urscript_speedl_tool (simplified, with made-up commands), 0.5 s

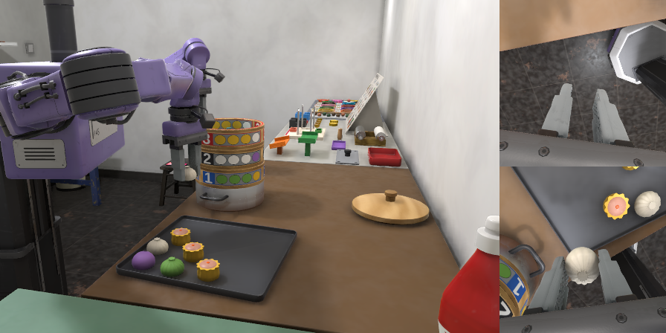R -144 270 917, 1 100 0, -61 1 -79, 39. L -177 212 1412, 0 100 0, -56 0 -83, 28. Base. Camera 1303, 0 27 96, 100 0 0

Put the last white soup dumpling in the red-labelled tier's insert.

right: speedl(in_tool([-0.054, -0.125, -0.189, -0.01, -0.01, -0.57]), a=5)
right: rq_move(151)
left: speedl(in_tool([0.000, 0.000, 0.000, 0.00, 0.00, 0.00]), a=5)
left: rq_move(178)
set_base([0.000, 0.000, 0.000])
